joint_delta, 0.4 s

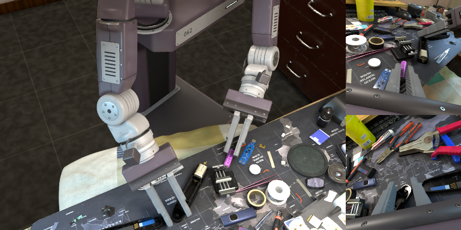R joints 51 50 103 109 32 -124, 495 -513 765, 73 -10 -67, -36 -90 -26, 33. L joints -39 67 86 139 43 19, 476 -300 760, 33 -85 -41, -93 -37 0, 13. Torso joints 525. Camera 693 -736 1453, -44 46 -77, 72 70 1

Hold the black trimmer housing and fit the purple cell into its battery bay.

R500505496500500499498 L498492504502499500494
